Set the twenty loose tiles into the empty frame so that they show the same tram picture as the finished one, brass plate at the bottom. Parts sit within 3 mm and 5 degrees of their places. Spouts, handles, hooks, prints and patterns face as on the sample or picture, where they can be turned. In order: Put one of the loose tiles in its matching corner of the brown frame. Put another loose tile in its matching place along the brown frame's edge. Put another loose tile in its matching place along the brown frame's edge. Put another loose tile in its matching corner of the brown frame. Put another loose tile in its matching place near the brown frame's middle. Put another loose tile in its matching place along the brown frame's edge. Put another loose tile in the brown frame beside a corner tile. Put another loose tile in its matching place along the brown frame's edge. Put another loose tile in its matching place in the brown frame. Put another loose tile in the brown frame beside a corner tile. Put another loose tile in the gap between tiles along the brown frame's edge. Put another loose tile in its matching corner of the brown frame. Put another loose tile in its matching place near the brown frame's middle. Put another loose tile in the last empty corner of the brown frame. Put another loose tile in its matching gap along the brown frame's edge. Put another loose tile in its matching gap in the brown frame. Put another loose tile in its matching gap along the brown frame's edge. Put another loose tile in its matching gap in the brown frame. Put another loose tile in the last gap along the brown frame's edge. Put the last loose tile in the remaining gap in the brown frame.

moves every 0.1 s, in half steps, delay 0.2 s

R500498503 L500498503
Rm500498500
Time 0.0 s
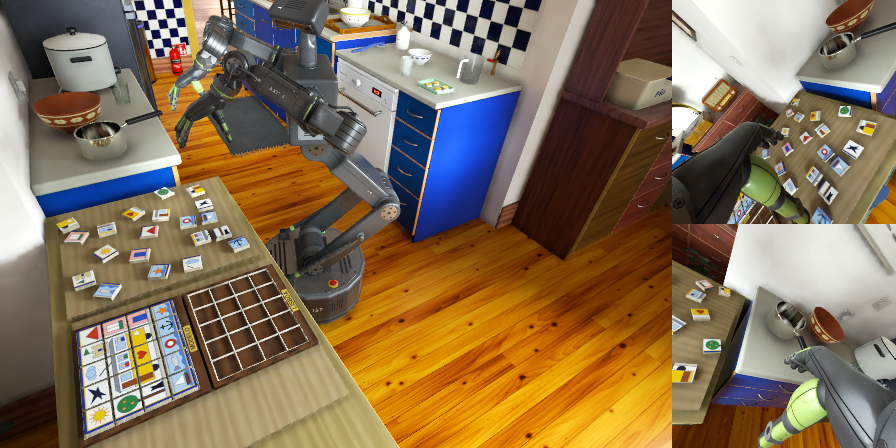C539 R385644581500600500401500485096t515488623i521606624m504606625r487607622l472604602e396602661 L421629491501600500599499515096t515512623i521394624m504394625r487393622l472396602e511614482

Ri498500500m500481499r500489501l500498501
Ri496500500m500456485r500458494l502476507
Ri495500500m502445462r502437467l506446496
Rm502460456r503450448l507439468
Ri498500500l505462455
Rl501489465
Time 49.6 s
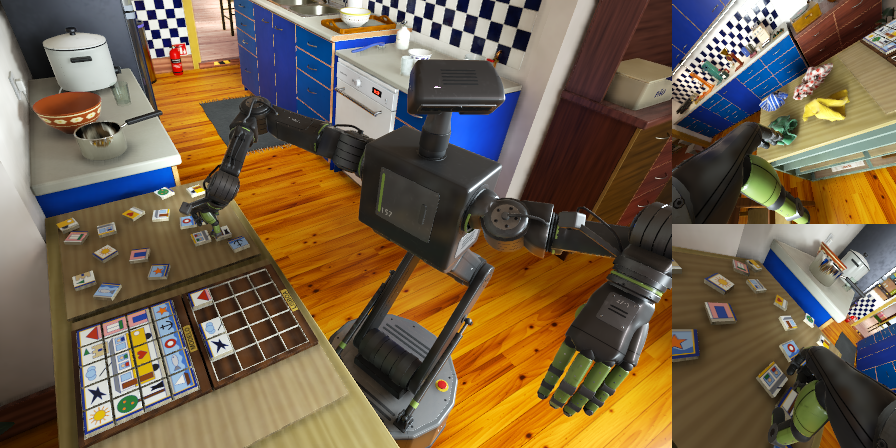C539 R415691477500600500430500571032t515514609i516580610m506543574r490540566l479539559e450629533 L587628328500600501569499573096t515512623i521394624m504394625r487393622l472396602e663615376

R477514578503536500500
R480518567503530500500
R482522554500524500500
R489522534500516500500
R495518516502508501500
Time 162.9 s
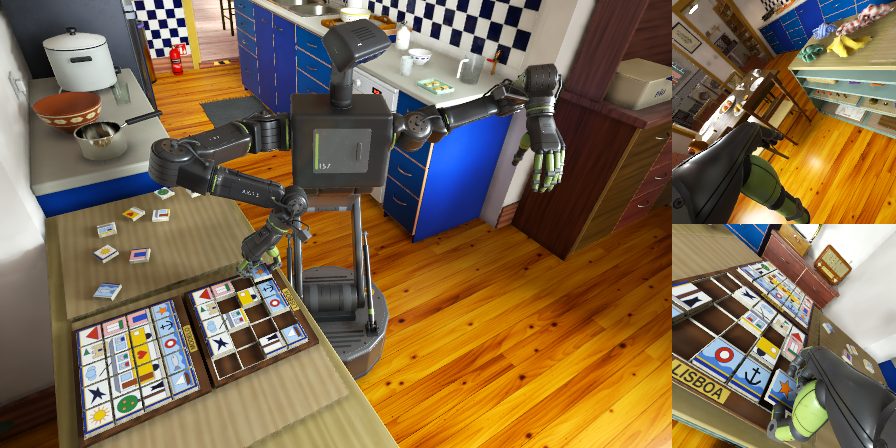C539 R461696436500600500413500452027t517519607i516576608m507545562r490542556l478542551e412623451 L624629461500600501490499600096t515512623i521394624m504394625r487393622l472396602e638615550

hold
hold
hold
R496500502
hold
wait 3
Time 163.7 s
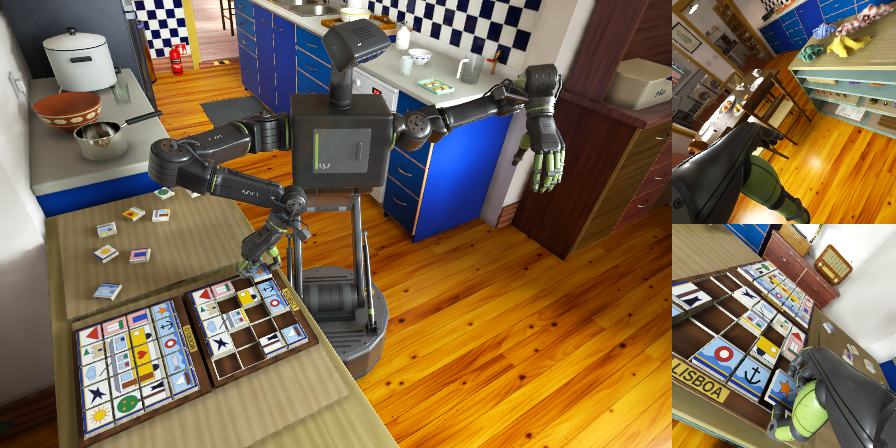C539 R460696436500600500413500451027t517519607i516576608m507545562r490542556l478542551e411623451 L624629461500600501490499600096t515512623i521394624m504394625r487393622l472396602e638615550

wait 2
R499504502500498500500
R499510502500494500500
R499514502
R500512500
R498512499
R497510500t499509497i501491497
R497506500t500503499i501497499
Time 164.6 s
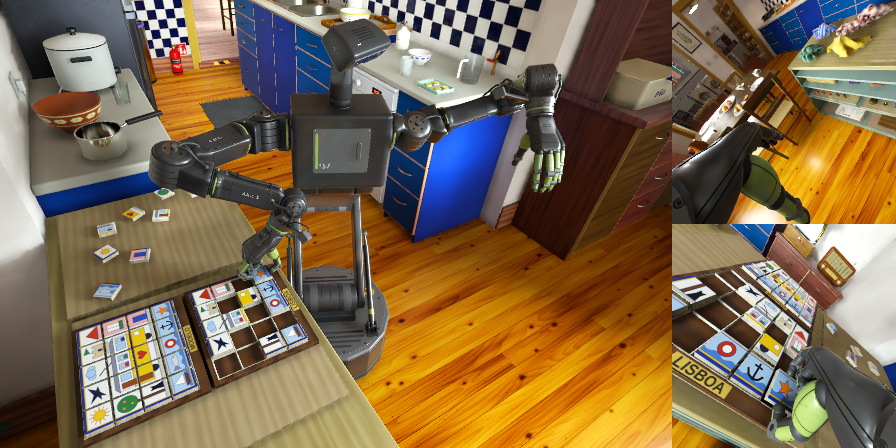C539 R461699437500600500414500449027t517519607i516576608m507545562r490542556l478542551e412625451 L624629461500600501490499600096t515512623i521394624m504394625r487393622l472396602e638615550

Rt500499500i500501500
Rt500497502i500503501
Rt499496503i499503502
Rt499497502
hold
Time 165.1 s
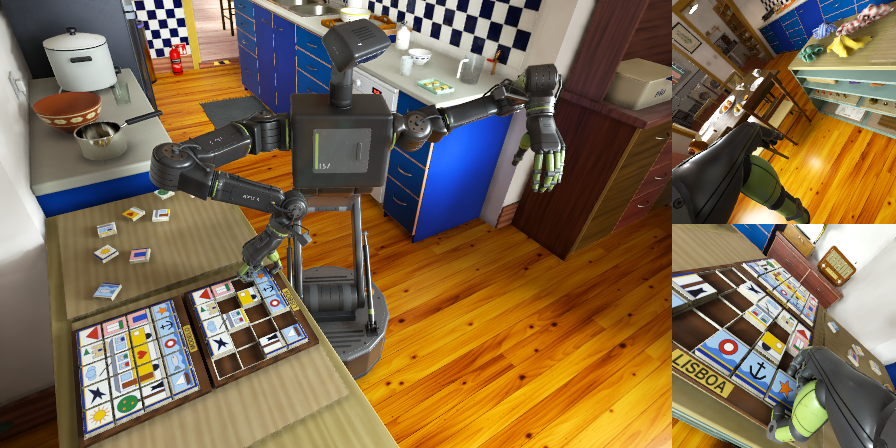C539 R461700437500600500414500449030t517517608i516578608m507545562r490542556l478542551e412625451 L624629461500600501490499600096t515512623i521394624m504394625r487393622l472396602e638615550

hold
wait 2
R499492502t500498501
R499480502
R498462499t500499500m500499503r500499502l500499502
R500450500t500500499m500498507r500499504l500499503
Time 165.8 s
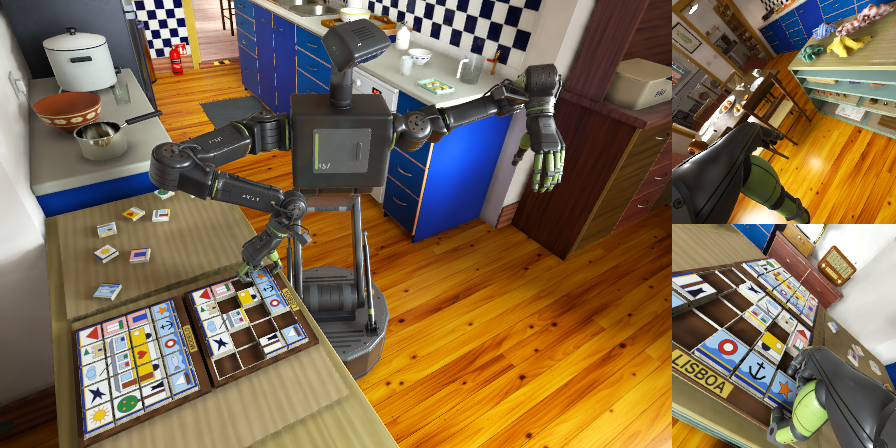C539 R461699437500600500414500449033t516514610i515580610m507545562r490542556l478542551e412624451 L624629461500600501490499600096t515512623i521394624m504394625r487393622l472396602e638615550

R500456500t499501499m500499509l501498505e500464507
R497470500r500499506l500499503e502466507
R497486500m500500505l501498503
Rr500499505l501498503
Rr500500502l501499503
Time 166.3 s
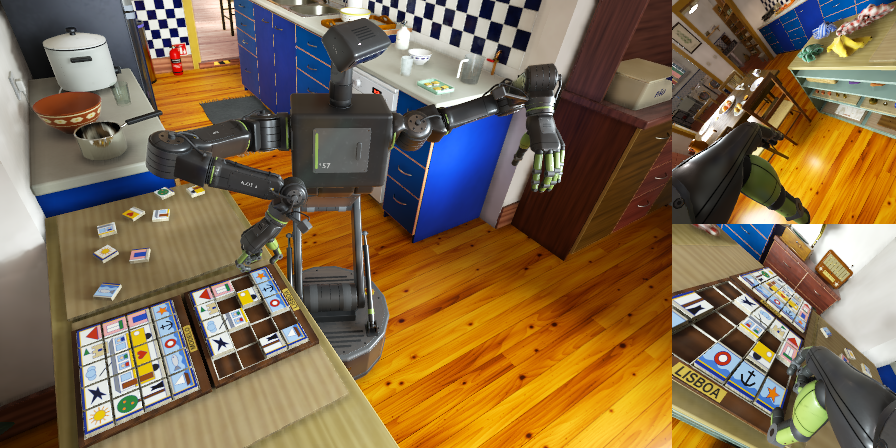C539 R461689437500600500414499449032t515514609i515580610m507543572r490541562l478540556e411617453 L624629461500600501490499600096t515512623i521394624m504394625r487393622l472396602e638615550

Rr500500502
B501501499
B504505491
Rl500500501 B509513477
B516521461
